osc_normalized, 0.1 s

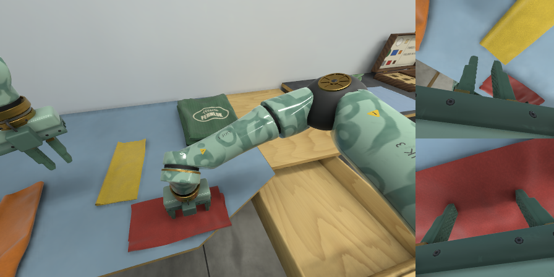R 372 37 835, 1 -1 -100, 18 -98 1, 90. L 432 339 1012, 0 -1 -100, 60 -80 1, 22. Base. Head -3 43. Camera 182 -4 1300, 73 -4 -68, -5 -100 0

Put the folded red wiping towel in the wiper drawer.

[0.013, -0.034, 0.000, -0.001, 0.000, -0.005, -0.63, 0.000, 0.000, 0.000, 0.000, 0.000, 0.000, 0.59, 0.000, 0.000, 0.000, 0.000, 0.000]
